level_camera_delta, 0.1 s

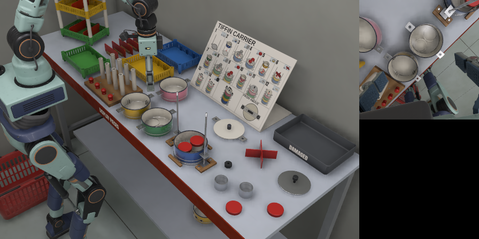R -109 804 1229, 1 100 0, 9 0 -100, 138. Base. Camera 1011, 0 63 78, 100 0 0

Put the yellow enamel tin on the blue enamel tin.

R476537523501507501500 B500500500
